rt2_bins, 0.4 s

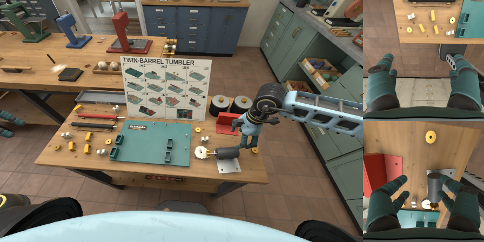R 401 -213 105, 0 0 -100, -99 -11 0, 61, tips 19 -39 131, 19 39 131, -19 39 131, -19 -39 131. L 277 526 292, 0 0 -100, 0 -100 0, 112, tips 19 66 131, 19 -66 131, -19 -66 131, -19 66 131. Base. Camera 125 6 582, 58 4 -81, 8 -100 0

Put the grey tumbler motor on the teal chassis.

0 101 152 123 128 127 135 114 128 128 128 128 128 128 128 128 128 128 128 128 128 128 128 128 128 128 0 128 128 128 128 128 128 128 128 128 128 128 128 128 128 128
